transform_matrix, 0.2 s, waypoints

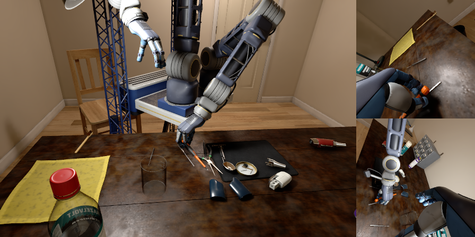R 258 -383 319, 0 0 -100, 100 0 0, 81, tips 13 -10 103, 18 89 104, 3 90 105, -11 90 102. L 367 -326 35, -3 0 -100, 36 93 -1, 12, tips 13 -27 105, 20 -50 106, 5 -52 105, -9 -34 49. Camera 724 -838 452, -54 71 -45, 78 62 3
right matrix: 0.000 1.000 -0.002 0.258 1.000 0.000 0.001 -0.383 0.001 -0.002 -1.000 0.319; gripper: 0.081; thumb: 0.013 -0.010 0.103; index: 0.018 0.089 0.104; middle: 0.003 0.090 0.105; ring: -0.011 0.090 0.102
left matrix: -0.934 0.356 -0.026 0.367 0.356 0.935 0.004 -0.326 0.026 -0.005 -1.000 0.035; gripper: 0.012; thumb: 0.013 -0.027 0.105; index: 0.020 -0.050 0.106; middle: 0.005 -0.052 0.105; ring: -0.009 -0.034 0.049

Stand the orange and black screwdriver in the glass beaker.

right matrix: 0.001 1.000 -0.001 0.258 1.000 -0.001 0.001 -0.383 0.001 -0.001 -1.000 0.319
left matrix: -0.936 0.339 -0.093 0.367 0.339 0.941 0.011 -0.335 0.091 -0.021 -0.996 0.075; gripper: 0.000; thumb: 0.014 -0.039 0.101; index: 0.019 -0.044 0.104; middle: 0.005 -0.047 0.104; ring: -0.009 -0.035 0.047
